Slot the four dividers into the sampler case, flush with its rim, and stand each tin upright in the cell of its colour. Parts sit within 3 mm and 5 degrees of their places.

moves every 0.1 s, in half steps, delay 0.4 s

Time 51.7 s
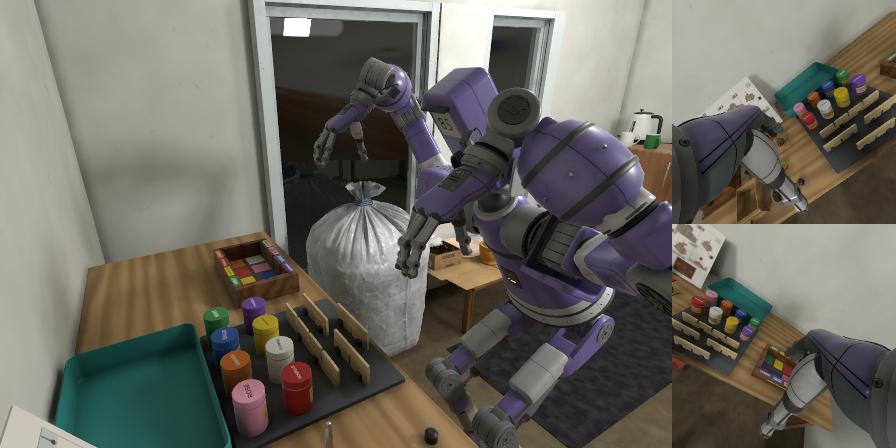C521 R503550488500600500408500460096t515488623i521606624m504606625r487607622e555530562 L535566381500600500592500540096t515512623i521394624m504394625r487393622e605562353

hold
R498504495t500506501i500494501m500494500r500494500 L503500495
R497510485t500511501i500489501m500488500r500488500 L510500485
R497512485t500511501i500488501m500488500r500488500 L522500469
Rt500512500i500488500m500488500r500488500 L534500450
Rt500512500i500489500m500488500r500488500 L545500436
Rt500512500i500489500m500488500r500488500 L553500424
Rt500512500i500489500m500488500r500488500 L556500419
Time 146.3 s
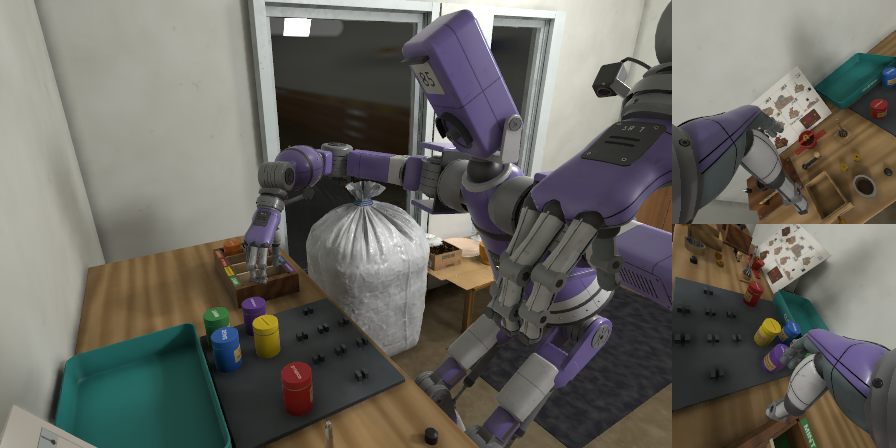C521 R458604445497600502471501404065t515507625i524587626m506587626r490540566e497559534 L542544317500600500593500536096t515512623i521394624m504394625r487393622e603558328

R530498396498500499500
R529502397
R527498401498500499500e493494409
R528498399e499492406
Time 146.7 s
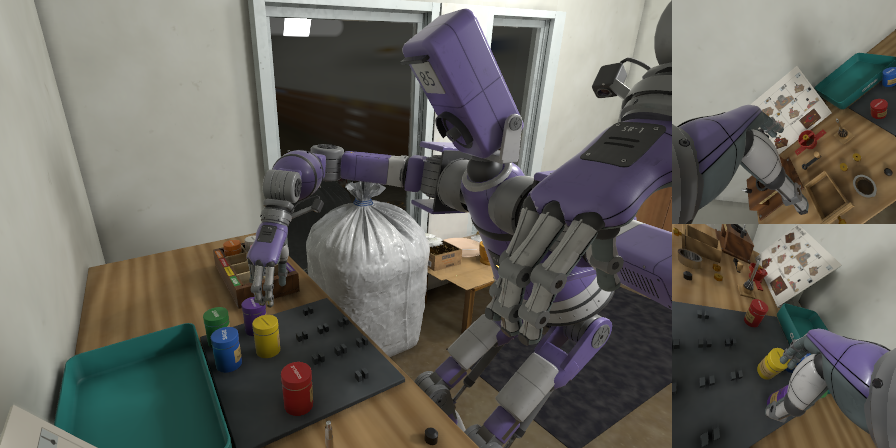C521 R465604420498600501471501404065t515507625i524587626m506587626r490540566e490556513 L542544317500600500593500536096t515512623i521394624m504394625r487393622e604558328

R530500396498500499500e506496403
R530500400e512498408
R527500410e516502413
R519504433e515506435
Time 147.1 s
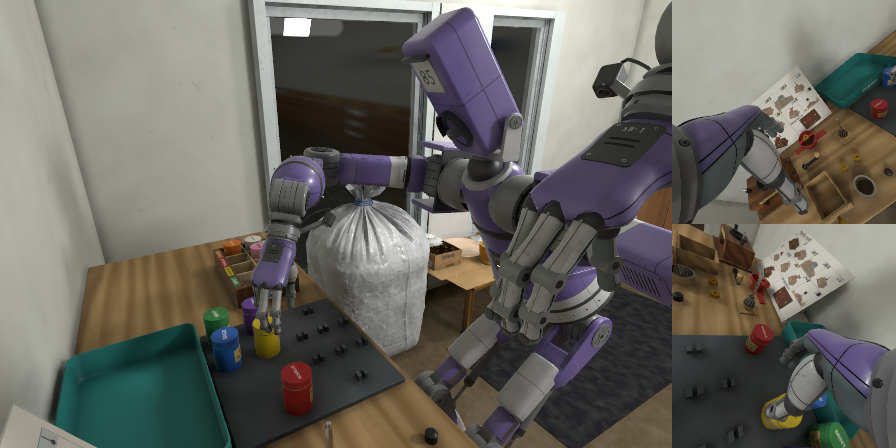C521 R471605400499600501471501404065t515507625i524587626m506587626r490540566e488556497 L542544317500600500593500536096t515512623i521394624m504394625r487393622e603558328

R510514465498500499500e508508468
R505514487e503504490
R500508496
hold
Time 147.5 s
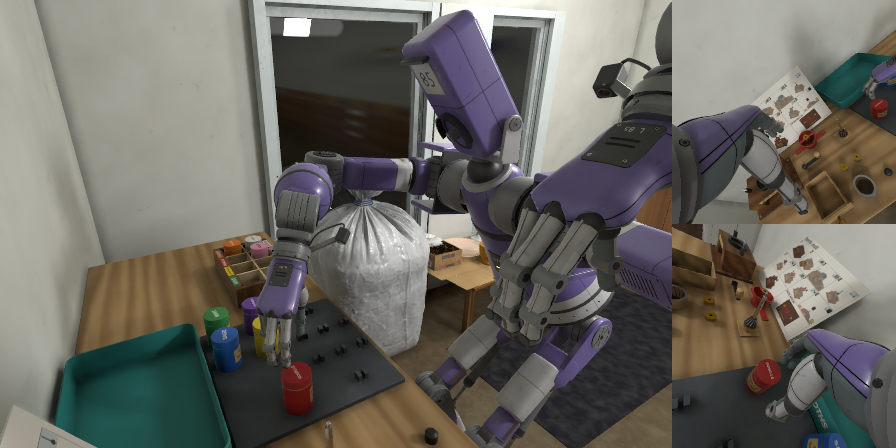C521 R478604377500600501471501404065t515507625i524587626m506587626r490540566e491556473 L542544317500600500593500536096t515512623i521394624m504394625r487393622e603558328

hold
hold
R499506502
R499516502
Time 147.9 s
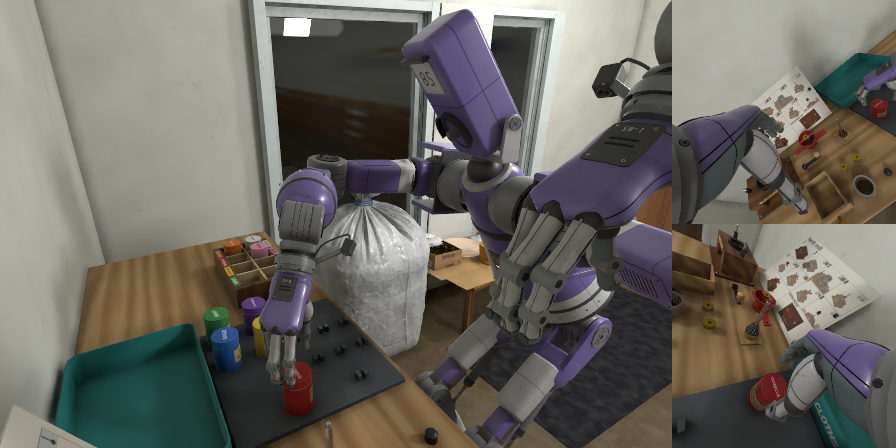C521 R479607374500600500471500404065t515507625i524587626m506587626r490540566e492557471 L542544317500600500593500536096t515512623i521394624m504394625r487393622e603558328

R499528502
R500536500t500502500i500498500m500497500
R500532500t500504500i500496500m500495500
R500520500m500495500
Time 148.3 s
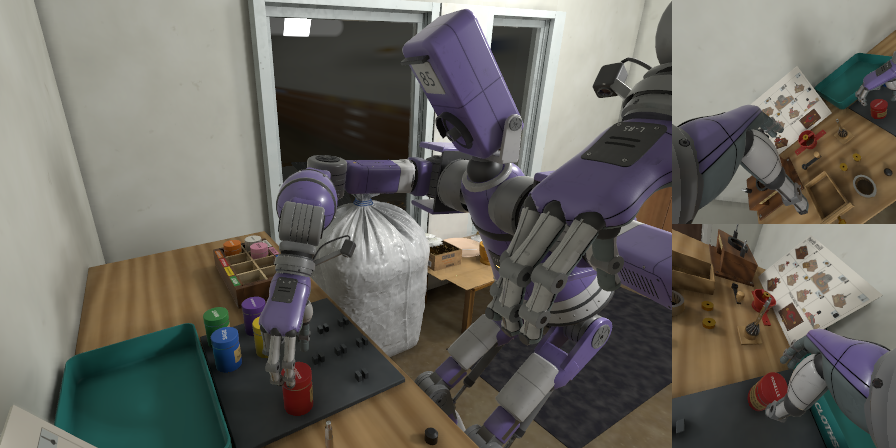C521 R479608374500600500471500404065t515507625i524587626m506587626r490540566e492557472 L542544317500600500593500536096t515512623i521394624m504394625r487393622e603558328

R500510500t500504500i500496500m500495500
Rt500504500i500496500m500494500
Ri500495500m500494500
Rt500504500i500495500m500494500
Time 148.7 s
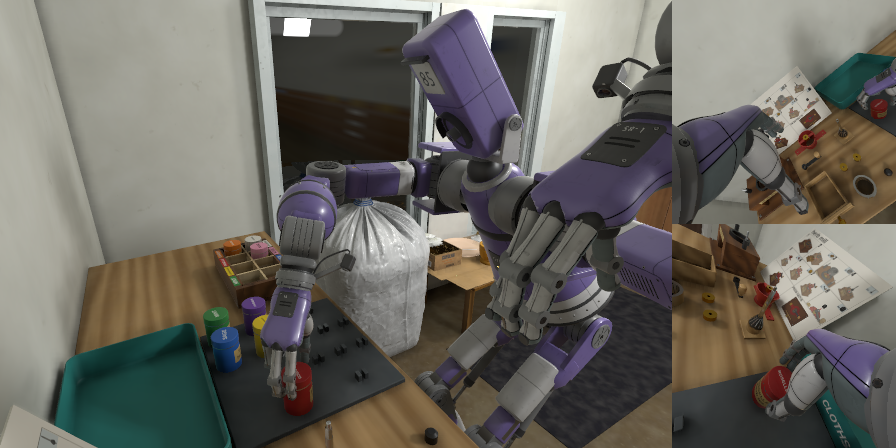C521 R479614374500600500471500404060t515509625i524584626m506583626r490540566e491560472 L542544317500600500593500536096t515512623i521394624m504394625r487393622e603558328

Rt500504500i500495500m500494500
Rt500504500i500494500m500494500
Rt499499500i500494500m500500499
Ri500494500
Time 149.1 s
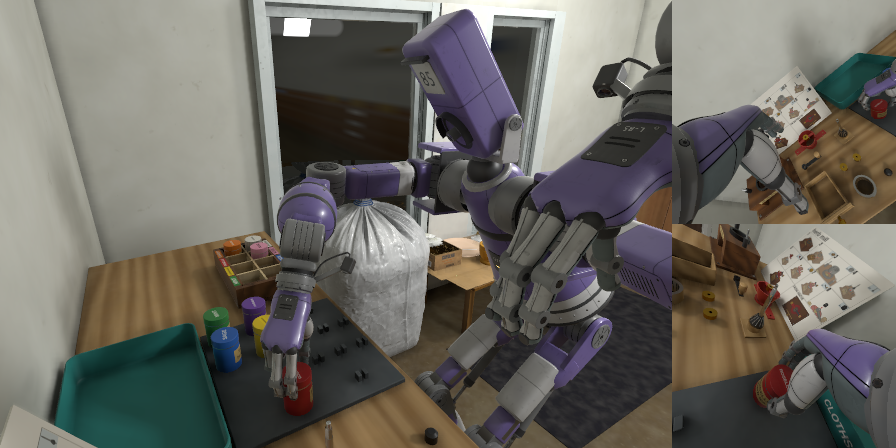C521 R479615374500600500471500404050t515513625i524579626m506577626r490540566e491561472 L542544317500600500593500536096t515512623i521394624m504394625r487393622e603558328

Rt500505499i500498499m500496499
Rt501514498i499496499m500492499r500500498
Rt502521497i499494498m500490498r500500497
Ri499492498
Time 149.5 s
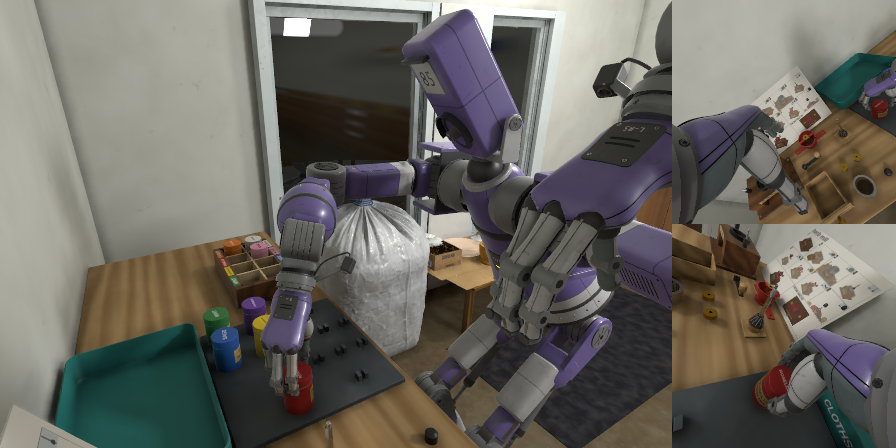C521 R479615374500600500471500404046t515512625i524573626m506574625r490540566e491561472 L542544317500600500593500536096t515512623i521394624m504394625r487393622e603558328

Rt501520497i499491498m500490497r500500497
Rt501519497r500500497
R500488500
R500472500r500500497
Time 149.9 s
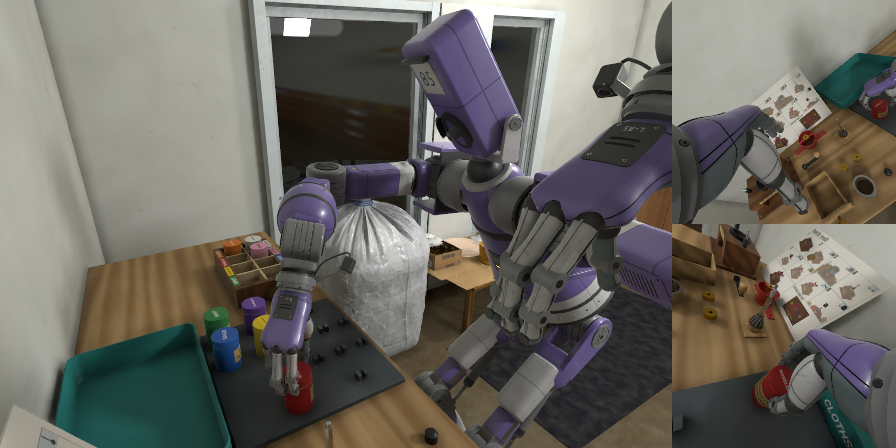C521 R479615374500600500471500404043t515515624i524573625m506573626r490540564e491561472 L542544317500600500593500536096t515512623i521394624m504394625r487393622e603558328

R500446500
R498424503e503460506
R489414524r500501498e499452522
R479426550
